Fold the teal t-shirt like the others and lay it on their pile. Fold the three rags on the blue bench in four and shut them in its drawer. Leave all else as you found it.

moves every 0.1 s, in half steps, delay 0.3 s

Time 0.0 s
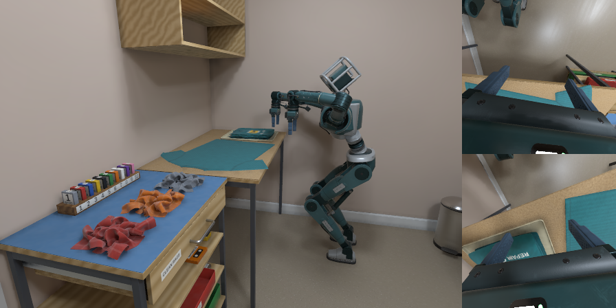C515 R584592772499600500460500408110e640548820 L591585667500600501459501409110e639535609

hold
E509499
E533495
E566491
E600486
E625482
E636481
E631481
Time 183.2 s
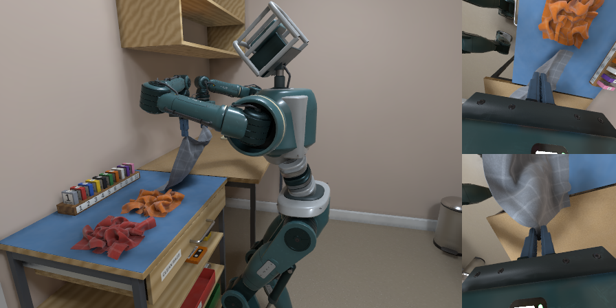C515 R467561597499600500404499529010e532526630 L451560544500600500404500529002e443514469

R536460517e533476505 L528462490
R536456517e537474506 L529460492499500498500
R538456516e537472504 L527460493
R535462515e536472502 L525464492
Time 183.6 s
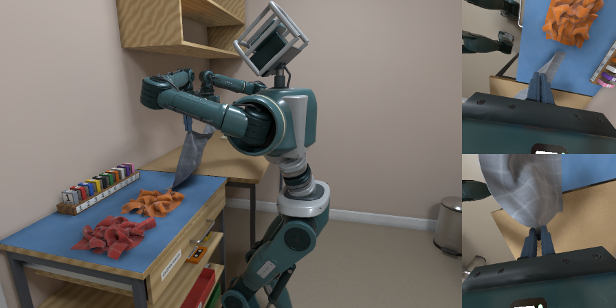C515 R473554600499600500404499529010e537522632 L456554543500600500404500529002e443511469

R530466513499500498500e529478501 L523468492
R523472512e522484499 L519474494
R517480508e515490500 L514482496
R509490505e509496501 L506490499
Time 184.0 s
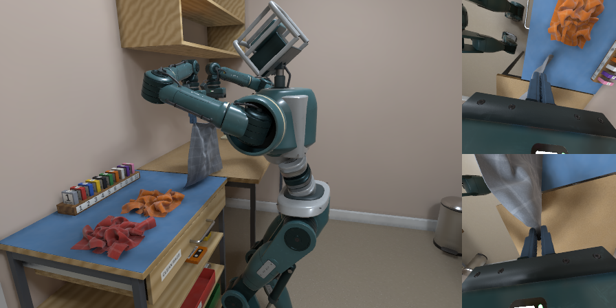C515 R481546603499600500404499530010e545516633 L461545541500600500404500529002e445506468

Re504496500
hold
hold
hold
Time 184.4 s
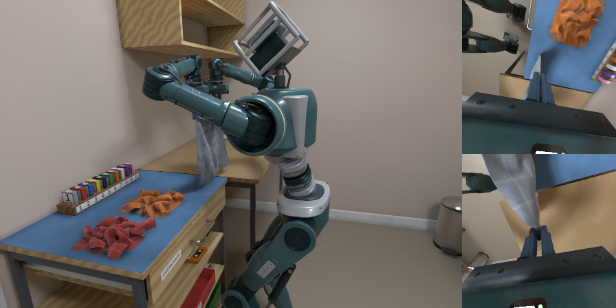C515 R484542605500600500404500530010e548514633 L464542540501600500404501529002e446504468

hold
hold
hold
hold
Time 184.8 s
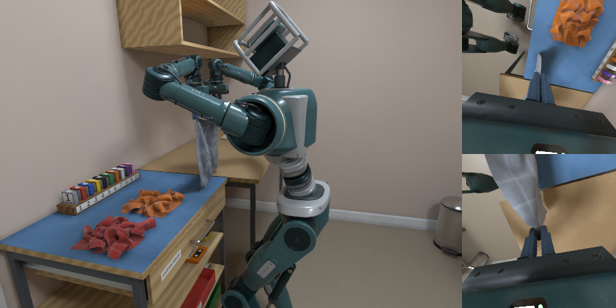C515 R484542605500600500404500530010e549513633 L464542540501600500404501529002e446504468

hold
hold
hold
hold
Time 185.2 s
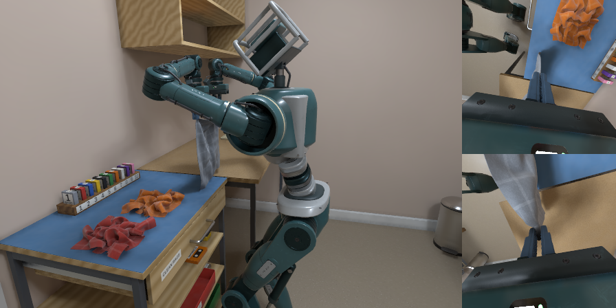C515 R484542605500600500404500530010e549513633 L464542540501600500404501529002e446504468

hold
hold
hold
hold
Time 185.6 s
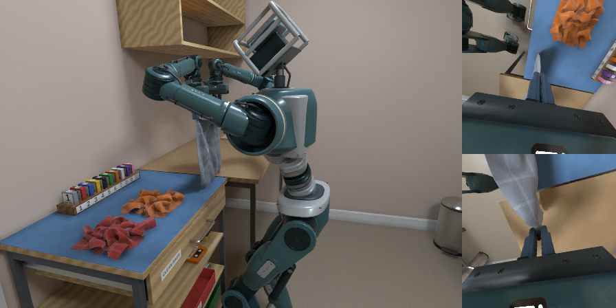C515 R484542605500600500404500530010e549513633 L464542540501600500404501529002e446504468

hold
hold
hold
hold
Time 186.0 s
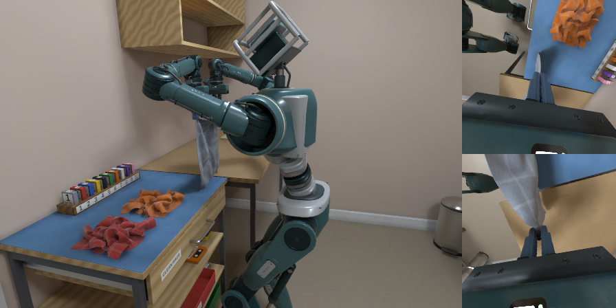C515 R484542605500600500404500530010e549513633 L464542540501600500404501529002e446504468

hold
hold
hold
hold
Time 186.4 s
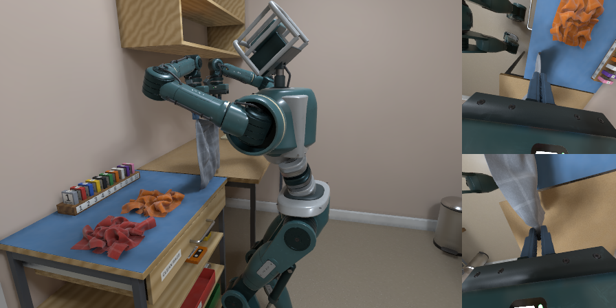C515 R484542605500600500404500530010e549513633 L464542540501600500404501529002e446504468

hold
R513504494 L513500490
R527510486 L526502480
R538516482 L536502472
R540522481 L536504467
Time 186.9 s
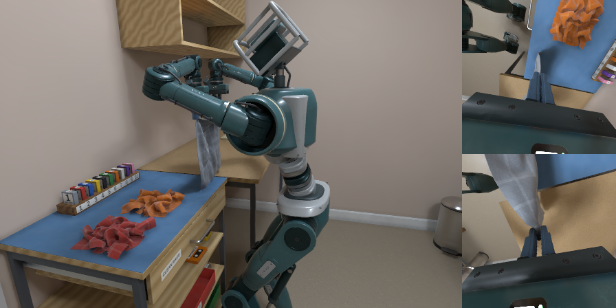C515 R484542605500600500404500530010e549513633 L464542540501600500404501529002e446504468

R534530483500500500500 L530508469
R525534487 L522514475498502501500
R510538493 L509520485
R496540500 L496526495
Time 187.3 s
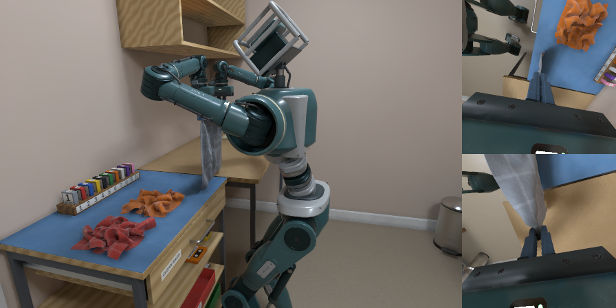C515 R491545602500600500404500530010e554515634 L470543535500600500404500529002e446504465

R479538507 L478530505
R465534511 L464530511
R456526515 L454526515
R453524516 L452524514
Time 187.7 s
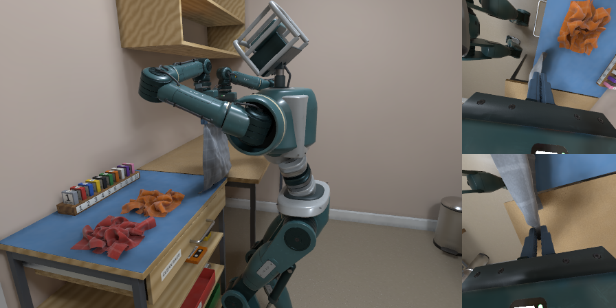C515 R493553600500600500404500529010e557519635 L473547532500600500405500530002e445505463

R454524515 L454524513e496514500
R455528513e470498496 L455526513e497512499
R458530514 L458528514
R460532513 L460532513
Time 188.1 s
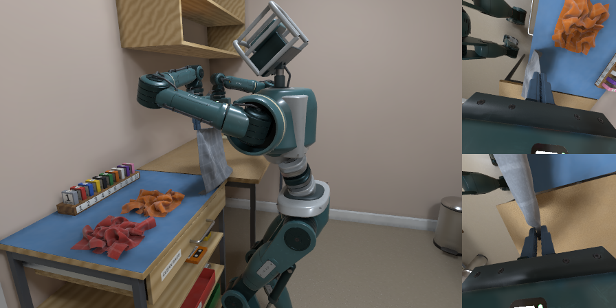C515 R486559602500600500404500529010e551520635 L465552534500600499405500530002e443510463

R462536512 L462536512
R462536512 L462536512
R464536511 L464536511
R464536511503500501500 L464536511
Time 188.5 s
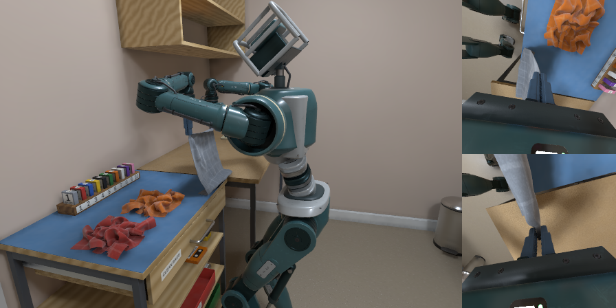C515 R477565605500600500404500529010e545521634 L456558537500600499405500530002e442513463

R464538511 L464538511
R465538511 L465538511
R467540510 L466538512
R467540510 L466538512
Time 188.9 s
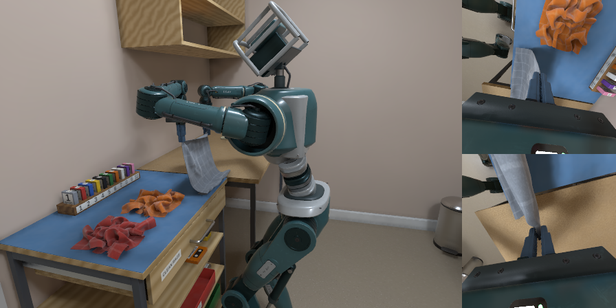C515 R468573608500600500404500529010e539523633 L447566540500600499405500530002e441518464

R465538511 L465540511503500501500e499512507
R465538511502500504500 L465540511503500503500e499512507
R466540512503500507500 L465538511502500506500
R468540512501500508500 L467538510501500508500
